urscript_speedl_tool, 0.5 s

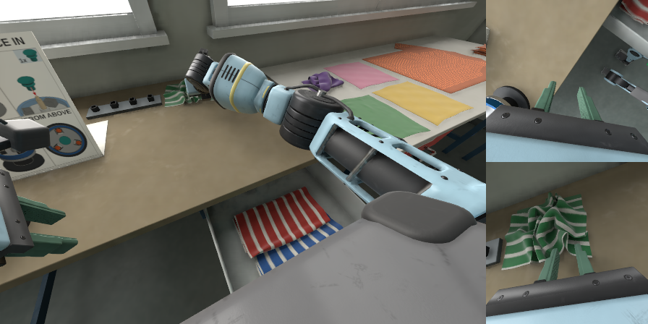R -153 317 619, -21 64 74, 96 -1 28, 30. L -268 242 74, -8 98 16, 69 17 -70, 42. Base. Head -25 50. Camera 1154, 0 77 64, 100 0 0

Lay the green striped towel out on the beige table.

speedl(in_tool([0.000, 0.001, 0.034, 0.00, 0.00, 0.00]), a=5) # right
rq_move(185) # right
speedl(in_tool([0.000, 0.000, 0.000, 0.00, 0.00, 0.00]), a=5) # left
rq_move(157) # left
set_base([0.000, 0.000, 0.000])
set_head([0.00, 0.00])
